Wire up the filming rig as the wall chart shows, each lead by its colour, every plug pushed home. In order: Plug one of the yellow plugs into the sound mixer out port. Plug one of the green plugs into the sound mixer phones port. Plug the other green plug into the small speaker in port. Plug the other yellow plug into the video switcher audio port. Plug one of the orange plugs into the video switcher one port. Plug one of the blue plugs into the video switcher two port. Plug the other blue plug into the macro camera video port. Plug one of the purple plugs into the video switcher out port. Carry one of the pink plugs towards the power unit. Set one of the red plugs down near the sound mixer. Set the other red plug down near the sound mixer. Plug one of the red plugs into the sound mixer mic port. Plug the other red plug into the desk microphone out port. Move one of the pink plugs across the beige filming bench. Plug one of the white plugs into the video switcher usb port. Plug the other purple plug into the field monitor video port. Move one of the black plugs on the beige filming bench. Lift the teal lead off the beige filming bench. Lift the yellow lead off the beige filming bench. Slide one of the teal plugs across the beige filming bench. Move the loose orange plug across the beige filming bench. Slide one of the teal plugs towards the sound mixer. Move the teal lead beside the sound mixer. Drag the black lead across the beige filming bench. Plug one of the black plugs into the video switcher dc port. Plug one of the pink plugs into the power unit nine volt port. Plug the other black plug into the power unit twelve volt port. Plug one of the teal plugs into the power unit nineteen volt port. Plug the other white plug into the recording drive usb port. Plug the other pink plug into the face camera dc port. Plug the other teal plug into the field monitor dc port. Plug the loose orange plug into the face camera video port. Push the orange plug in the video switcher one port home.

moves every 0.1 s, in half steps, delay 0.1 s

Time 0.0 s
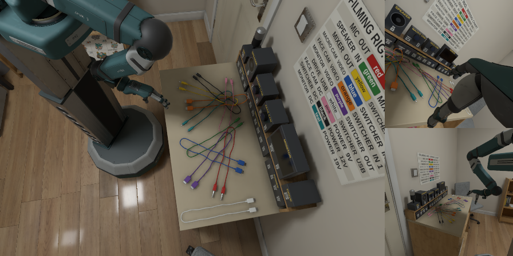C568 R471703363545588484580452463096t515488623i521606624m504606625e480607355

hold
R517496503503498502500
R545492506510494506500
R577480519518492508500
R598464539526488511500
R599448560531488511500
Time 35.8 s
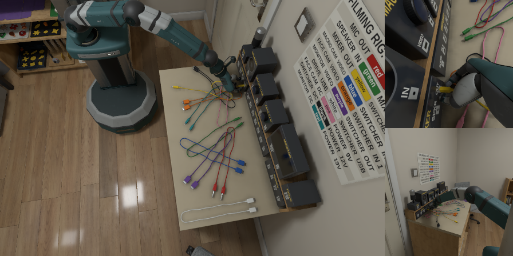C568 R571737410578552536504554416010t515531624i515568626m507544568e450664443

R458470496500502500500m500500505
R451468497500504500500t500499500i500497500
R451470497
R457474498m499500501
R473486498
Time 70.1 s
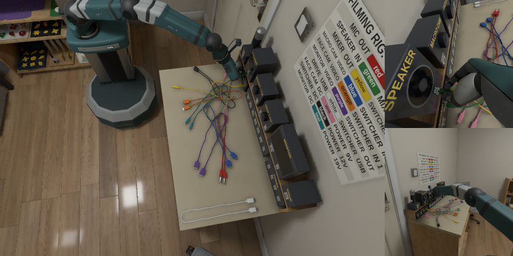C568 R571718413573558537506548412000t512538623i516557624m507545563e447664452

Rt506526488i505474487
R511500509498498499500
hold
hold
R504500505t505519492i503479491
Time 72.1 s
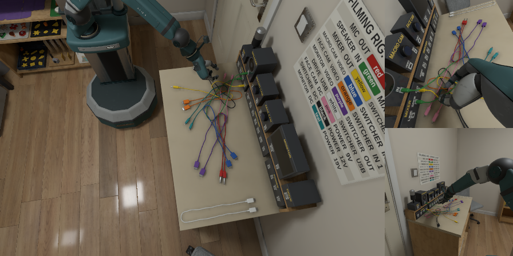C568 R536712409576558530498547412009t515530624i516564625m507544570e424632455

Rm500500502
R500500500m500500502
R495500501499498502500t500494500i500505500m500500502
R471502502493494500500t500493500i500507500m500500502
R442504501484490500500m500500502
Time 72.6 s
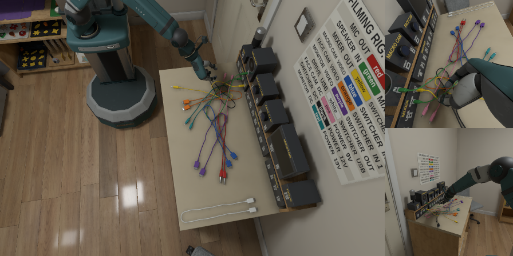C568 R535713409575559530499547412013t515527625i516567625m506544573e423631455

R407504504475484499500
R388508506468480502500
R376510506465480505500
R375514508465480505500
R382532507465482505500
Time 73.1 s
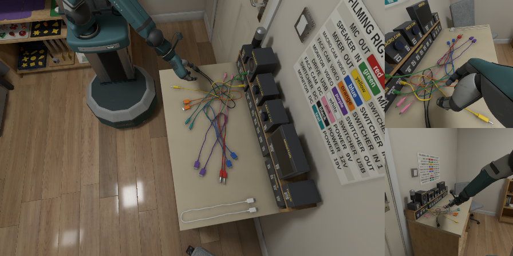C568 R508715410570567525513523403020t515523625i516572625m506543574e409621459

R394556507468486507500
R418584505475490506500
R442600503484494504500
R468594502491496504500
R487574502
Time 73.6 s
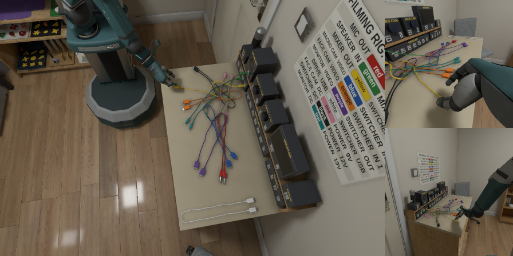C568 R486734411565574515522501402020t515523625i516572625m506543574e405620457

R498550508498498499500
R503532515500496500500
R505516526500494500500
R508506535500492500500
R510500538500492500500
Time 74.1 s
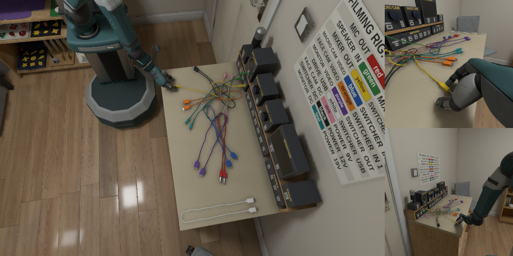C568 R486744415565574517525500403020t515523625i516572625m506543574e414626452

R514498539500492500500
R516500540500492500500
R517500538500490500500
R519500539500490500500
R520498537500490500500
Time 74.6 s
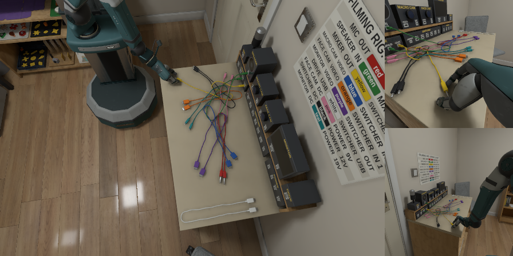C568 R490744425563575522533500406020t515523625i516572625m506543574e415625456

R521496535500492500500
R518492529500494500500
R510478515
R501464503
R498456499
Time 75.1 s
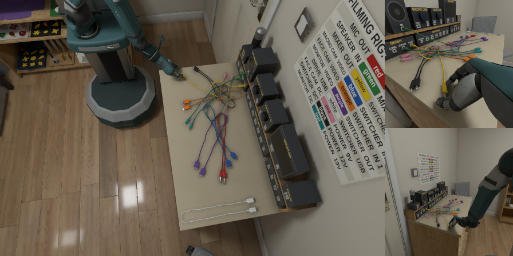C568 R493741431562575525538500408020t515523625i516572625m506543574e415624459

R498458499
R500474500
hold
hold
hold
R500496472500506500500t500502500i500499500
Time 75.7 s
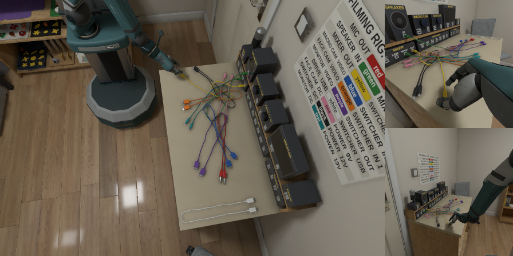C568 R493734431562575525538500407020t515523625i516572625m506543574e409620462

R500494440500512500500t500506499i500495499
R502492406500518500500t500502500i500497500
R500492384500522500500t500506499i500495499m500500499
R500492373500522500500t500499500i500501500m500500501
R500498373500520500500i499500500m500500501
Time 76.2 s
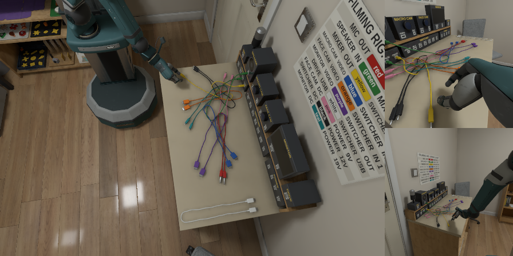C568 R494732414564574518527500404014t515527624i516568625m506543574e409622457

R508520387498516499500m500500501
R513544406498512499500
R511554442
R502550476
R494534506
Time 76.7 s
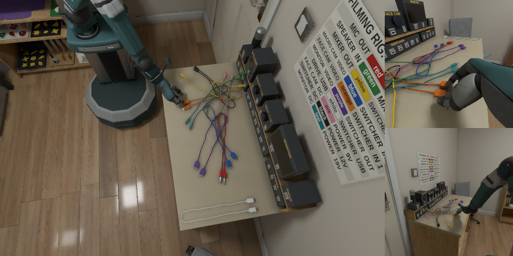C568 R497739389566574510515500401015t515526624i515568625m506543575e416631445

R490520522500498500500
R489508531500496500500
R490502533500496500500
R493500535500496500500
R495500536500496500500
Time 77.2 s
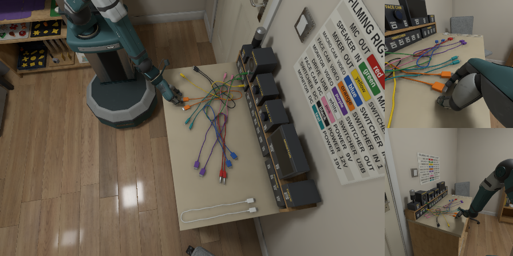C568 R495744394566574511517500401015t516526624i515569625m506543575e417632445

R497500537500494500500
R498500538500494500500
R501500538500494500500
R504500537500494500500
R506500538500494500500
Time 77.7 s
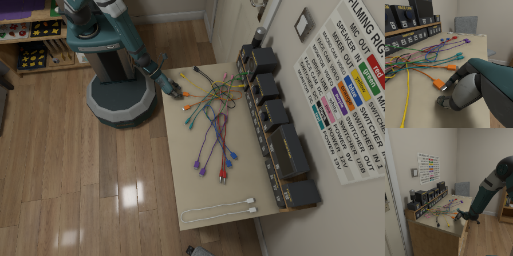C568 R494744403565574514522500402015t516526624i515569625m506543575e417630448

R508500537502494501500
R511500537502492501500
R511500537500492500500
R510498534500492500500
R511492529500494500500
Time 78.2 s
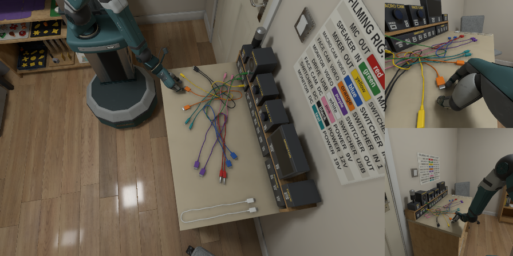C568 R496744413564575518528500404015t516526624i515569625m506543575e418629452

R505478515
R502464501
R499456497
R499458497
R500472500
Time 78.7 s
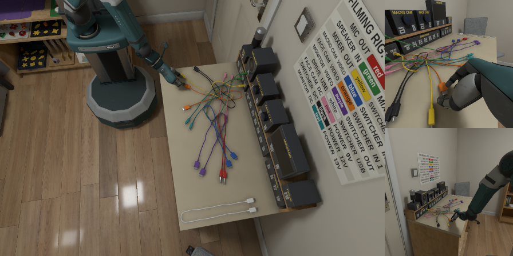C568 R497738416564575520530500405015t516526624i515568625m506543575e414625455

hold
hold
hold
R500470500
R500440500
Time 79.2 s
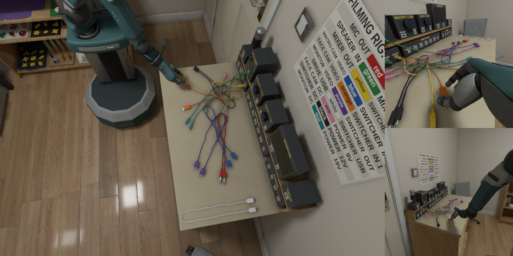C568 R497734416563575520530500405015t516526624i515568625m506543575e412623457

R498426499
R500438500
R500464500
R500486500
R500498500
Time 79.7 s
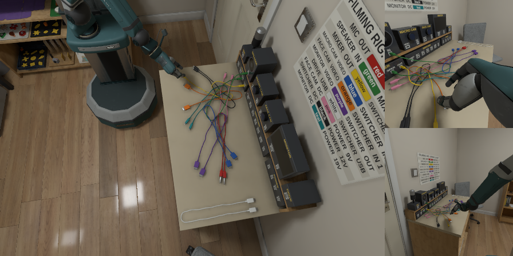C568 R497720416564575520530500405015t515526624i515568625m506543575e402617462

hold
hold
hold
B502500500
B510500500
B521500500
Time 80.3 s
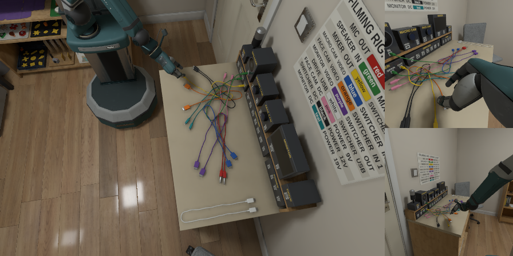C568 R497720415564575520530500405015t515526624i515568625m506543575e402617462

B533500500
B543500500
B552500500
B559500500
B565500500
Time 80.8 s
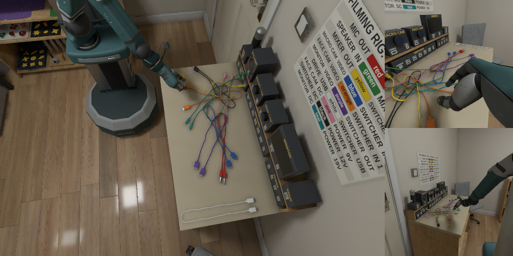C568 R501720395564575520530500405015t515526624i515568625m506543575e405617444

B568500500
B569500500
B569500501
B566500501
B562500500
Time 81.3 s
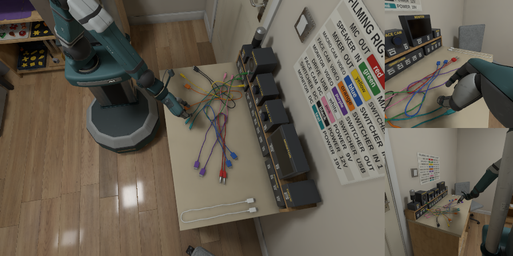C568 R506720360564575520530500405015t515526624i515568625m506543575e411617410

B555500500
B547500500
B537500500
B527500500
B515500500
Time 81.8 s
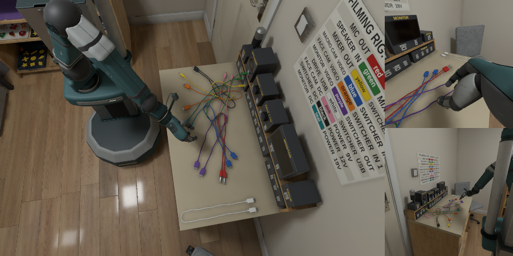C568 R510720335563575520530500405015t515526624i515568625m506543575e415617383

hold
hold
hold
hold
R497494526491488507500t499504500i500496500
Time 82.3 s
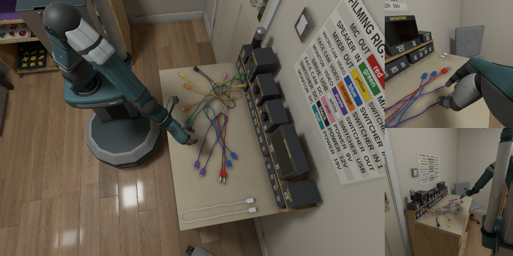C568 R511720333564575520530500405015t515526624i515568625m506543575e416617380

R493488559483474513500
R491482590474460520500t500501500i501500500
R488484611470450524500t501506499i501494499m500500499
R487488625465442524500t500499500i500499500
R488492632464438523500t500506499i500494499
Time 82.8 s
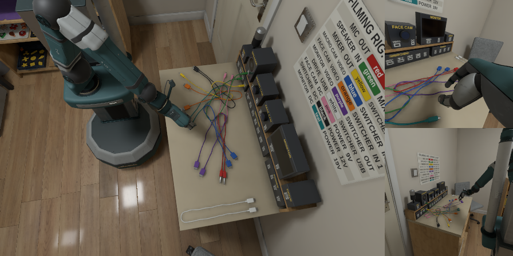C568 R508717352545587521559489420008t515531624i516564625m506543574e409614386

R489496633464434523500t501511497i501489497m500500497
R488498635463432520500t500501500i500499500m500500501
R486498638462430517500t500495501i499505501
R485498640463428516500
R484498641462426513500
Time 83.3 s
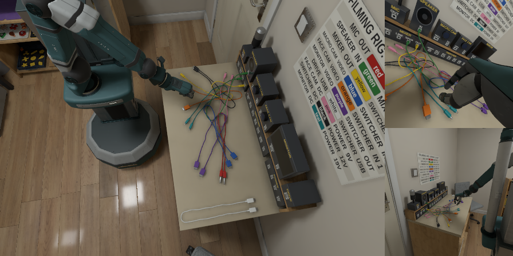C568 R502717384520598506595483473005t515532624i516562625m506543574e400611395

R484500641462426510500
R483510640463424508500
R479522638465426505500
R478546629468430502500
R480562613471438502500
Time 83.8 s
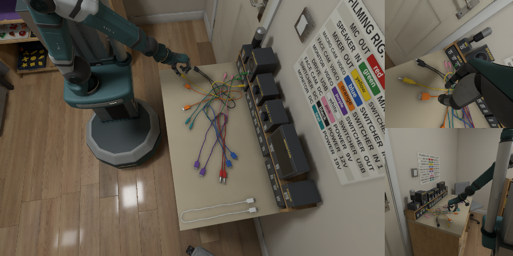C568 R498720416517597483591492541009t515530624i515564625m506543575e399611399

R484560586479454500500
R489546563487468499500
R490526536
R494510518500494500500
hold
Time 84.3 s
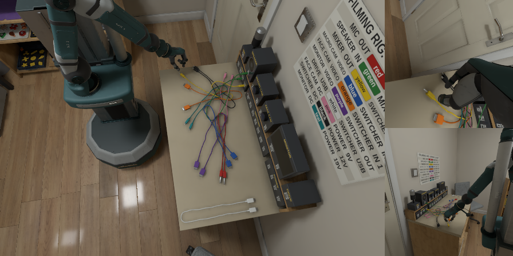C568 R495731431523594475574500567009t515530624i515564625m506543575e409614404

hold
R506516497504508505500
R513534489509518508500
R516548484511522509500
R515550483509520508500
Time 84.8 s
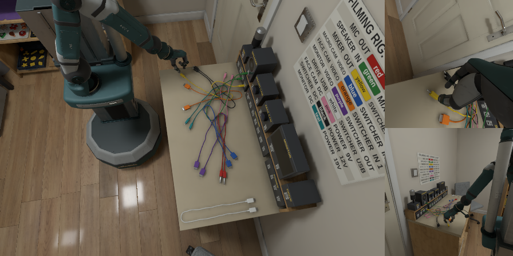C568 R497736430518596477579500562009t515530624i515564625m506543575e413615405

R510542487507514504500
R504530493
R500516496
R499506497
hold
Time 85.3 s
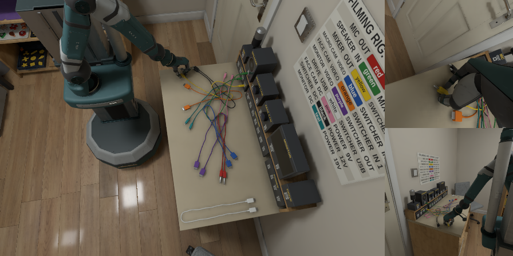C568 R498744428514597480584500555009t515530624i515564625m506543575e422618407

Rt500502500i500499500m500500499
Rt500507499i501494499m500500497
Rt501514496i502488496
Rt502519494i503482494m500500497
Rt501513496i502488496m500500497
Rt500505499i501494499m500500497
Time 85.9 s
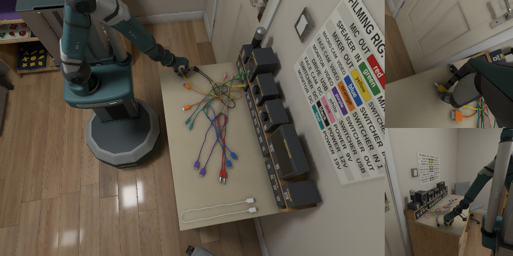C568 R498744428514597480584500555000t516537623i516558624m507544571e422619407

Rt500503499i501497499m500500497
R500496500m500500497
R499482502t500506498i500494498m500500497
R499464502t500506499m500500497
R499456502m500500497
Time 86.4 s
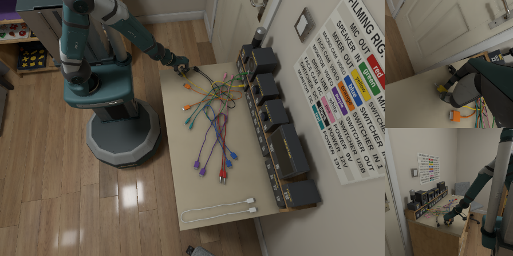C568 R498742428514597480583500555000t515536623i516558624m507544566e421618407

R499460502m500500497
R499476502i501494498m500501498
Rt501506498
hold
hold
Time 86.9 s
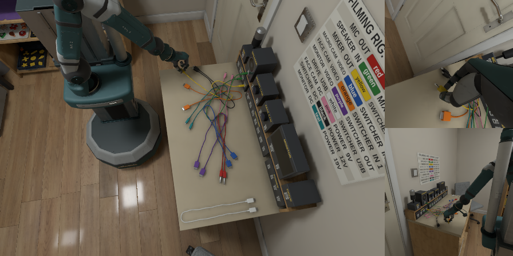C568 R498735429514597480583500555000t515536624i516558624m507545563e414615405

hold
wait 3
R521482503503506502500
R548466509509512505500
R582464518515522506500
R606472518519530507500
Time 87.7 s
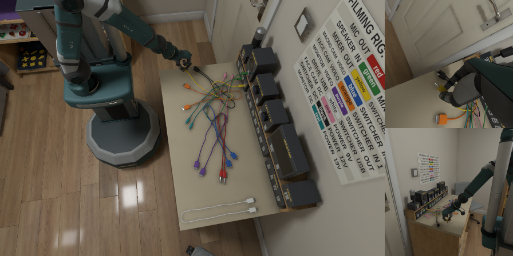C568 R502732430511598482586500552000t516536623i516558624m507545563e415616405

R619482502523538509500
R620492485525544508500t500508498i501491498
R613514469522542506500t500510497i502489497
R597538464517534503500t500512496i502487496
R570560479511520502500t501514495i503485494
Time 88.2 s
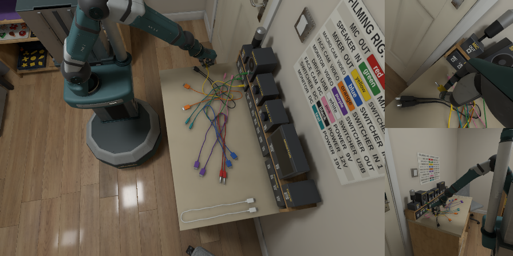C568 R531729430500600499598500521000t516537624i516558625m507545563e433625406

R540570498505508499500t501516494i503484493
R519558507508512498500t501517493i503483492
R509538505518524497500t501518493i503482492
R504518500530538497500t500512496i501488496m500500499
R500510496538548494500t500514495i502486495
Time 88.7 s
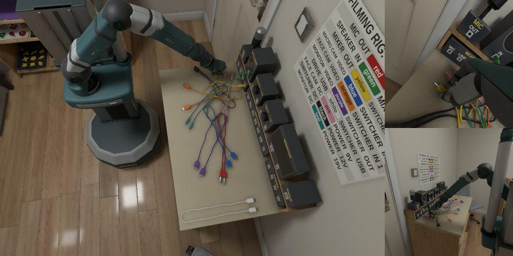C568 R542743429500599510600500503000t516537623i517557624m507545563e446635407

R499506495543552493500t501516495i502484494
R496506495546550490500t501518493i503482492
R497506498547546483500t502518493
R496508500550544478500
R495510501551540472500
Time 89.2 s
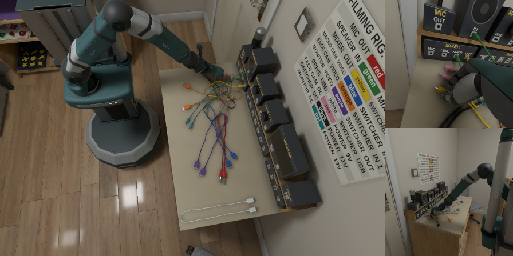C568 R543743429519588543592499461000t514537623i516557625m507545562e446634406

R495512501550534469500
R495510501542524471500
R496508500532516477500
R497506501518508485500
hold
